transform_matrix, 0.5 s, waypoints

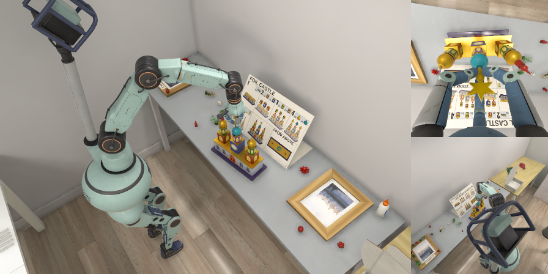R 485 -233 286, 3 3 -100, 40 91 4, 10, tips 0 -11 145, 11 7 146, -13 8 146. Base. Camera -157 -1135 1474, 30 58 -75, 82 -56 -10
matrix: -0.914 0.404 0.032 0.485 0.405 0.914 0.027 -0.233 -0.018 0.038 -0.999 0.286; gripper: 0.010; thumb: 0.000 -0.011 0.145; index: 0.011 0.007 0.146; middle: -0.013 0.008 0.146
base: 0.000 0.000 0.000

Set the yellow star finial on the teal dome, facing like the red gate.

matrix: -0.927 0.373 0.033 0.486 0.374 0.927 0.028 -0.234 -0.020 0.039 -0.999 0.270; gripper: 0.000; thumb: 0.000 0.002 0.138; index: -0.009 -0.001 0.132; middle: 0.009 -0.003 0.131
